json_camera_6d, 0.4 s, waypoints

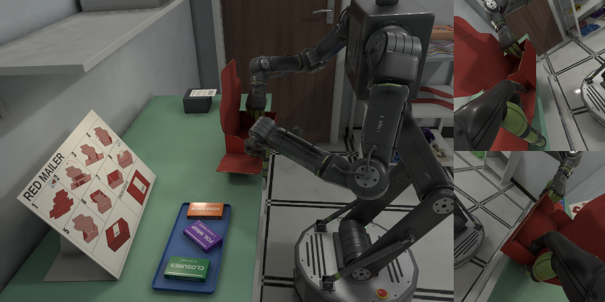R 133 -114 1411, 5 83 56, -18 56 -81, 8, tips 15 32 125, 23 55 124, 6 55 123, -10 43 52, -22 42 50. L 116 40 1170, 5 80 59, 9 59 -81, 71, tips 15 11 123, 15 -105 123, 6 -44 74, -10 -41 66, -21 -39 59. Base. Camera 1517, -8 -84 -53
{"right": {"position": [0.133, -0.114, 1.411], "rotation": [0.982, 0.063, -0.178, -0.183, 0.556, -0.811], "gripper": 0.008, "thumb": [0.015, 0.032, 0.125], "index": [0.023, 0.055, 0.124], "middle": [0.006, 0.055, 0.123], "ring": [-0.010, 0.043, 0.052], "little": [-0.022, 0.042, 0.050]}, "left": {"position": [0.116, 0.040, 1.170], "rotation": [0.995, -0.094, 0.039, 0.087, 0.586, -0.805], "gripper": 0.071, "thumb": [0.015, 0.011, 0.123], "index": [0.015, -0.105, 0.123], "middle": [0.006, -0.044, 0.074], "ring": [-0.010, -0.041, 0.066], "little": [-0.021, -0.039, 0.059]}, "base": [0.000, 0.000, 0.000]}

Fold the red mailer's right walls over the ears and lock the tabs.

{"right": {"position": [0.131, -0.114, 1.413], "rotation": [0.982, 0.063, -0.178, -0.183, 0.556, -0.811], "gripper": 0.000, "thumb": [0.016, 0.045, 0.121], "index": [0.022, 0.054, 0.123], "middle": [0.006, 0.056, 0.123], "ring": [-0.010, 0.043, 0.055], "little": [-0.022, 0.042, 0.050]}, "left": {"position": [0.114, 0.041, 1.171], "rotation": [0.995, -0.094, 0.037, 0.085, 0.584, -0.807], "gripper": 0.072, "thumb": [0.015, 0.012, 0.123], "index": [0.015, -0.104, 0.123], "middle": [0.006, -0.043, 0.075], "ring": [-0.010, -0.041, 0.065], "little": [-0.021, -0.039, 0.059]}, "base": [0.000, 0.000, 0.000]}
